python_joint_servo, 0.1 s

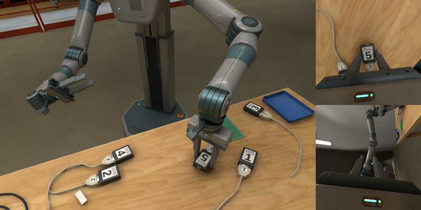R joints 38 1 -17 55 -58 102 25, 583 55 208, -42 84 33, -45 13 -88, 36. L joints 59 57 -65 68 -104 81 -4, 640 565 32, 1 -1 -100, -21 -98 1, 49. Torso joints 756. Camera 1059 636 645, -66 -37 -65, -43 90 -7
right.servo_j([0.662, 0.019, -0.305, 0.952, -1.020, 1.778, 0.440])
right.gripper.move(0.036)
left.servo_j([1.025, 0.992, -1.132, 1.179, -1.818, 1.417, -0.073])
left.gripper.move(0.049)
torso.move(0.756)

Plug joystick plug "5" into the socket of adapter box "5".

left.servo_j([1.012, 0.987, -1.135, 1.172, -1.824, 1.398, -0.072])
left.gripper.move(0.039)
